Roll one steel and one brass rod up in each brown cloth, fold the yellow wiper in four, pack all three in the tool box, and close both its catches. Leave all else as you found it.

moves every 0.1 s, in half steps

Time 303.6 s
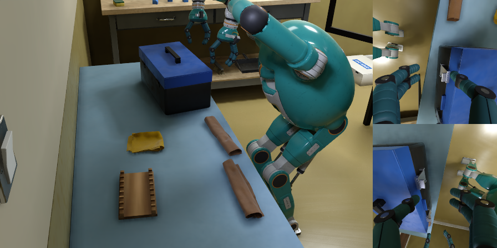C531 R513650698498593462592517536059t500461646i512538647m488537647e558615778 L535651638478597490410476465059t500539646i512462647m488462647e555588569

R496526495 L489516538
R497522497 L491520527
R497518499 L494520517
R497516499 L495520508
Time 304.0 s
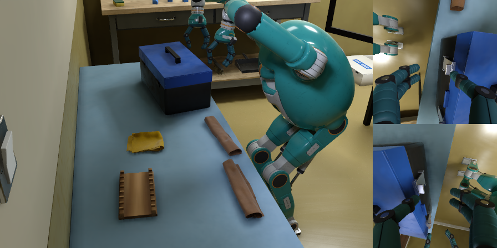C531 R512655698498593462592517536059t500461646i512538647m488537647e558616778 L533655645478597491410476465059t500539646i512462647m488462647e551589576

R498512501 L497516503
R498508501 L498512501
L498506501
hold
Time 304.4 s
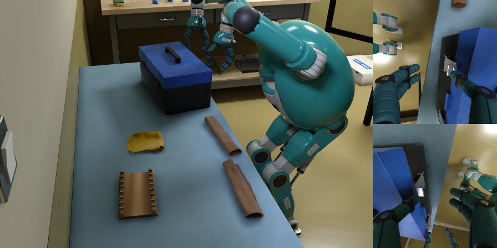C531 R512657698498593462592517536059t500461646i512538647m488537647e558616778 L533658645478597491410476465059t500539646i512462647m488462647e550590576

hold
L497506499
L496514500
L496516500
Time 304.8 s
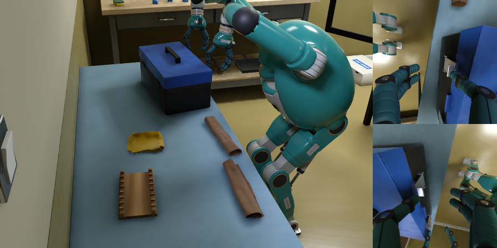C531 R512657698498593462592517536059t500461646i512538647m488537647e558616778 L532660645478597491410476465059t500539646i512462647m488462647e550591576

L498512501
L500510500
L500508500
hold
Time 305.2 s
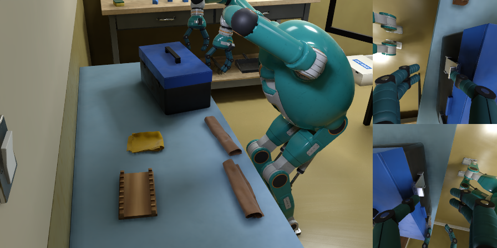C531 R512657698498593462592517536059t500461646i512538647m488537647e558616778 L532662645478597491410476465060t500539646i512462647m488462647e549592576

L500502500
hold
L502504499
L504504500
L505504502
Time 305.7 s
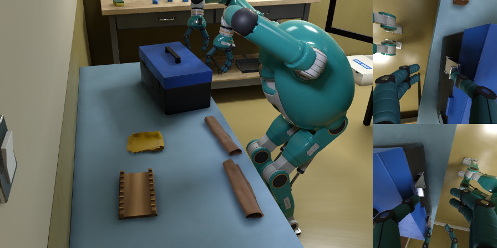C531 R512657698498593462592517536059t500461646i512538647m488537647e558616778 L532662645477597491410475465061t500540646i512462647m488462647e549592576

L508504504
L510506503
L510506503
L510508505t500496500
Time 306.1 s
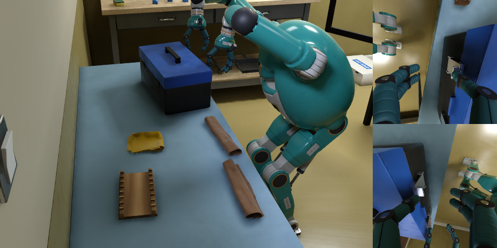C531 R512657698498593462592517536059t500461646i512538647m488537647e558616778 L534662646477597491410475465063t500543646i512462647m488462647e549592577

L512510504t500495500
L512510504t500494500
L512512504t500494500
L510514505t500495500
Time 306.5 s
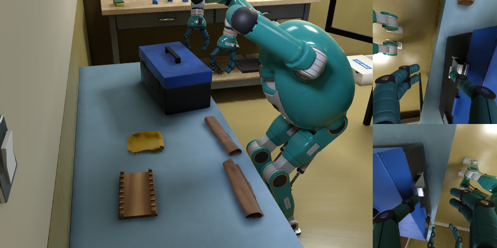C531 R512657698498593462592517536059t500461646i512538647m488537647e558616778 L536663647477597491410475465058t500538645i512462647m488462647e549592578

hold
L500506500
Lt500502501
Lt500504501
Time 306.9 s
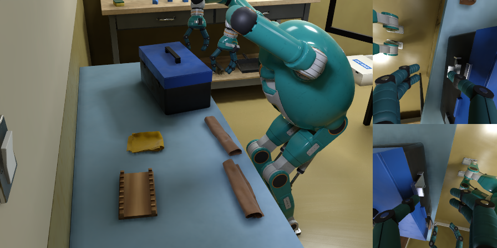C531 R512657698498593462592517536059t500461646i512538647m488537647e558616778 L537664647477597491410475465054t500534645i512462647m488462647e549592579

Lt500505501
Lt500506501
L500506500t500507501
L504508500t500508501
L507512502
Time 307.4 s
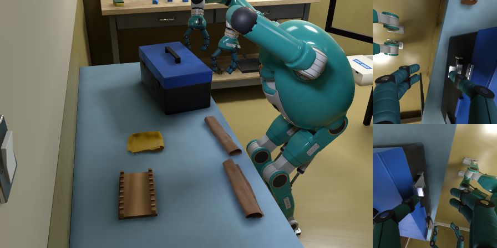C531 R512657698498593462592517536059t500461646i512538647m488537647e558616778 L538664647477597491410475465058t500537646i512462647m488462647e549592579

L507516502t500507500
L505518502t500507500e498500507
L505518502
L505518502
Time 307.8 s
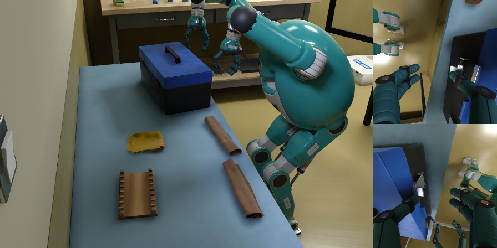C531 R512657698498593462592517536059t500461646i512538647m488537647e558616778 L541667648477597491410475465058t500538645i512462647m488462647e549591581

L504518500t500508501
L503516501
L500516500
Lt500508501
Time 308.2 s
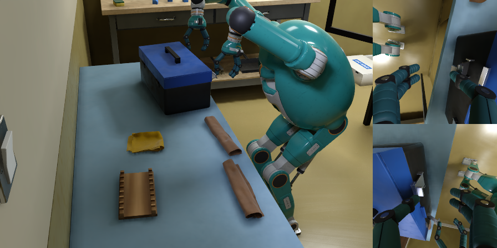C531 R512657698498593462592517536059t500461646i512538647m488537647e558616778 L542670649477597491410476465059t500538645i512462647m488462647e548592582

L497506499
hold
L496502500
Lt500507500
L500498500
L505494502
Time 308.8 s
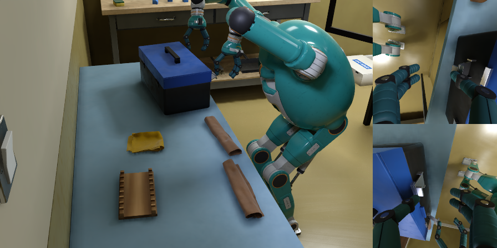C531 R512657698498593462592517536059t500461646i512538647m488537647e558616778 L542670649478597491410476465060t500540646i512462647m488462647e548592582

L510486505
L513478506t500503500
L512472504t500496500
L507468502t500494500e503496497
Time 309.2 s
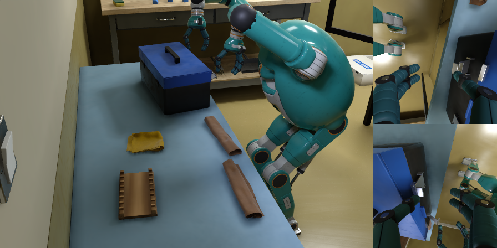C531 R512657698498593462592517536059t500461646i512538647m488537647e558616778 L544666650478597491410476465066t500545646i512462647m488462647e549590583

L503470501t500494500e498504494
L503474501e497506497
L503480501e499502498
L501486502
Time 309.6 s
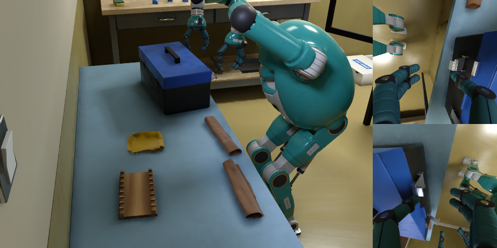C531 R512657698498593462592517536059t500461646i512538647m488537647e558616778 L545660650478597491410476465060t500540646i512462647m488462647e549591582

L500492500
hold
hold
hold
R501508497
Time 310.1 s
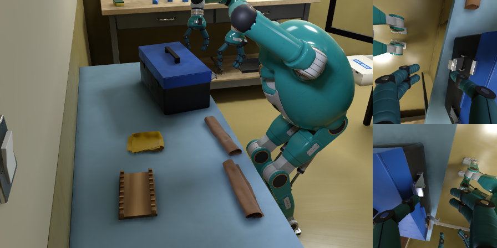C531 R512657698498593462592517536059t500461646i512538647m488537647e558616778 L545659650478597491410476465060t500539646i512462647m488462647e549590582

R502516495
R503516497
R502512499
R500510500
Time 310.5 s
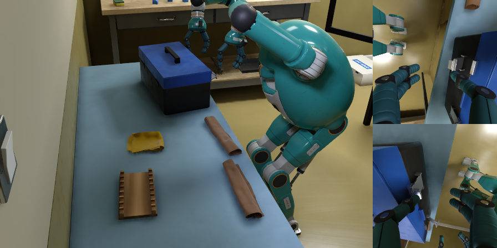C531 R512660697498593462592517536059t500461646i512538647m488537647e558616778 L545659650478597491410476465060t500539646i512462647m488462647e549590582

R500508500
R500506500
R500508500
hold
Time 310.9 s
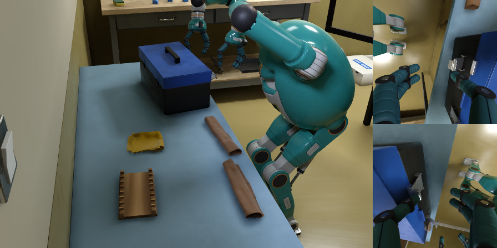C531 R512660697497592462592518536059t500461645i512538647m488537647e559616778 L545659650478597491410476465060t500539646i512462647m488462647e549590582

R501506502
R503508501
R505508502
R508508504
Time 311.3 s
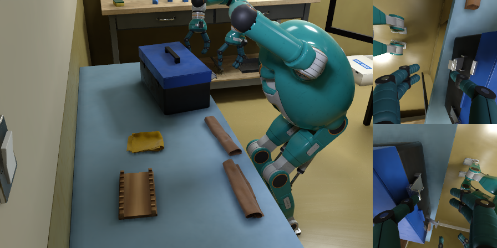C531 R513660697496592462592519536061t500459645i512538647m488537647e560616779 L545659650478597491410476465060t500539646i512462647m488462647e549590582

R510508505
R510510505
R513512506t500504501
R513512506
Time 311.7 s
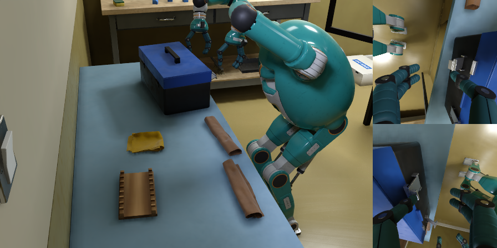C531 R515661698496592461591519536064t500456645i512538647m488537647e562617779 L545659650478597491410476465060t500539646i512462647m488462647e549590582

R515514505t500507500
R513516506t500507500
R510516505
R508514504501500497500
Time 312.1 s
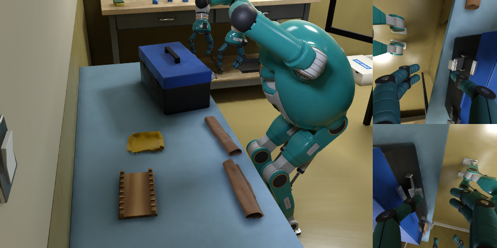C531 R517662699496592462592518536055t500465645i512538647m488537647e564617780 L545659650478597491410476465060t500539646i512462647m488462647e549590582

R508512504t500497501
R505510502t500495501
R503506501t500494501
R501504502t500493500
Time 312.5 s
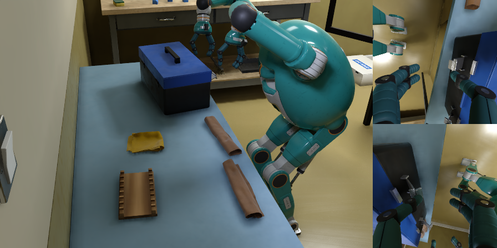C531 R519664700497592462592518536054t500466646i512538647m488537647e566617781 L545659650478597491410476465060t500539646i512462647m488462647e549590582

Rt500492500
Rt500492500
hold
Rt500492501
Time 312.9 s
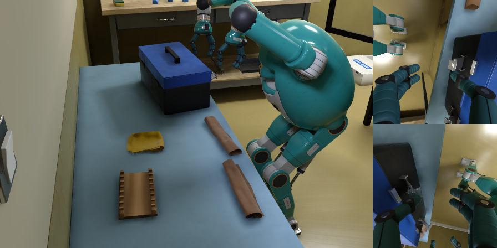C531 R520664700497592462592518536057t500464645i512538647m488537647e566618781 L545659650478597491410476465060t500539646i512462647m488462647e549590582

R501496502t500491501
R504486505
R506472511t500493500e506508504
R509460518t500500499
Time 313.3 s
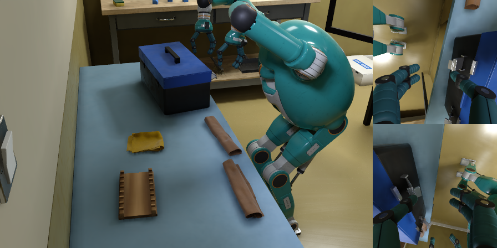C531 R520661701497592462592518536065t500456646i512538647m488537647e567618782 L545659650478597491410476465060t500539646i512462647m488462647e549590582

R505454526t500504500
R501458532501500497500t500505500
R493466539502500495500
R487476545502500493500
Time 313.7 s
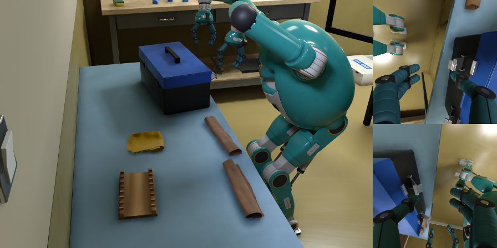C531 R521652708498593463592516536061t500460646i512538647m488537647e570619782 L545659650478597491410476465060t500539646i512462647m488462647e549590582

R485480551502500493500
R485482551504500492500
R486486543504500494500
R487488535502500495500
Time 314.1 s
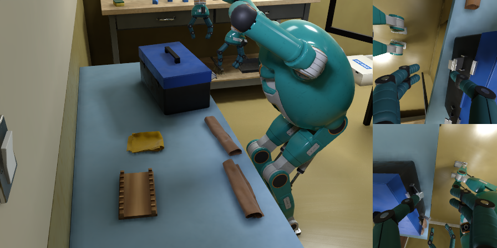C531 R518649717503593464593511536060t500460646i512538647m488537647e570619783 L545659650478597491410476465060t500539646i512462647m488462647e549590582

R491490527
R496494517501498497500
R498498507502500499500
hold
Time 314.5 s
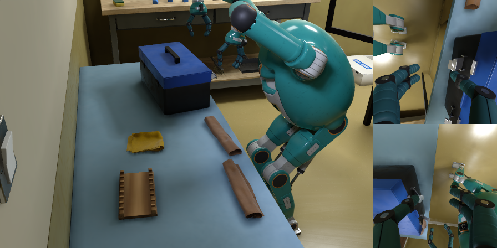C531 R516647722505593465593509536060t500460646i512538647m488537647e570619782 L545659650478597491410476465060t500539646i512462647m488462647e549590582

R500500500
hold
Lt500504500i500496500m500496500
L496500506499500503500t500512500i500487500m500487500
L491498510498500505500
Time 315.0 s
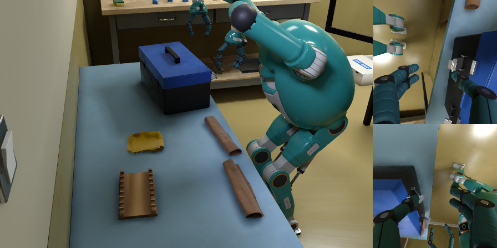C531 R516647722505594465593509536060t500460646i512538647m488537647e570619782 L545659650477597491410475465068t500543646i512458647m488458647e549590582

L487496516498502507500
L481496522497502510500
L475494531496502512500e492506537
L470494535495504515500e488516543
